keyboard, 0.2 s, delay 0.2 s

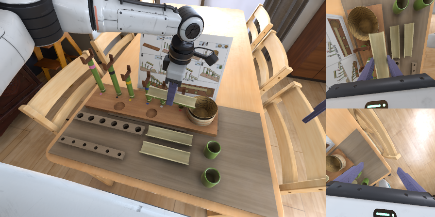R 410 308 151, 0 100 0, 50 0 -86, 128. L 31 405 373, -10 99 2, -26 -1 -97, 46. Base. Head 14 52. Camera 1279, 0 79 62, 100 0 0

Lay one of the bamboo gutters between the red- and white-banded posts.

L> d4 f3 w23 j1 x10
